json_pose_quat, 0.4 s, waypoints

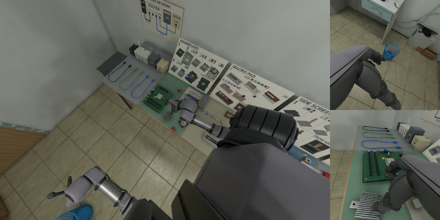R 359 -320 75, 18 37 -91, 87 -49 -3, 74, tips 15 2 124, 25 91 126, 5 91 125, -11 40 66, -27 38 60. L 500 404 166, 75 17 -65, 52 -75 41, 96, tips 15 12 123, 26 -105 124, 5 -106 125, -16 -106 122, -40 -102 103. Base. Camera 193 -45 875, 21 -29 -93, -81 -59 0
{"right": {"position": [0.359, -0.320, 0.075], "rotation": [0.119, -0.847, -0.488, -0.173], "gripper": 0.074, "thumb": [0.015, 0.002, 0.124], "index": [0.025, 0.091, 0.126], "middle": [0.005, 0.091, 0.125], "ring": [-0.011, 0.040, 0.066], "little": [-0.027, 0.038, 0.060]}, "left": {"position": [0.500, 0.404, 0.166], "rotation": [0.071, 0.838, 0.346, 0.415], "gripper": 0.096, "thumb": [0.015, 0.012, 0.123], "index": [0.026, -0.105, 0.124], "middle": [0.005, -0.106, 0.125], "ring": [-0.016, -0.106, 0.122], "little": [-0.040, -0.102, 0.103]}, "base": [0.000, 0.000, 0.000]}

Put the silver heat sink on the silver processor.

{"right": {"position": [0.333, -0.308, 0.075], "rotation": [0.146, -0.778, -0.580, -0.191], "gripper": 0.073, "index": [0.024, 0.091, 0.126], "middle": [0.005, 0.090, 0.125], "ring": [-0.011, 0.040, 0.067]}}
